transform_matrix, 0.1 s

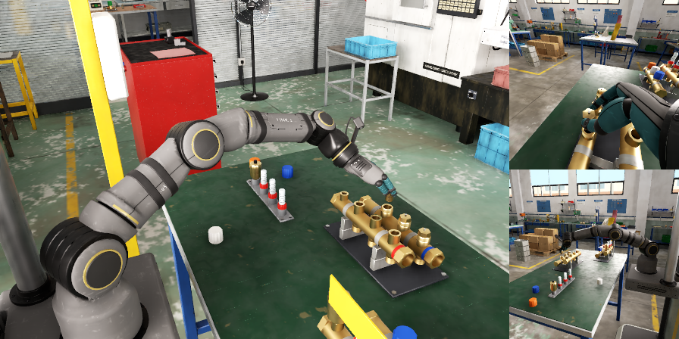R 701 62 131, 65 -4 -76, -7 -100 -1, 8, tips 13 25 104, 14 54 105, 6 37 53. Base. Camera 124 -589 620, 32 83 -46, 93 -38 -4
matrix: 0.754 -0.075 0.653 0.701 -0.061 -0.997 -0.044 0.062 0.654 -0.006 -0.756 0.131; gripper: 0.008; thumb: 0.013 0.025 0.104; index: 0.014 0.054 0.105; middle: 0.006 0.037 0.053
base: 0.000 0.000 0.000

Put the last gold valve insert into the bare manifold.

matrix: 0.754 -0.075 0.653 0.701 -0.061 -0.997 -0.044 0.063 0.654 -0.006 -0.756 0.126; gripper: 0.000; thumb: 0.014 0.035 0.101; index: 0.015 0.044 0.102
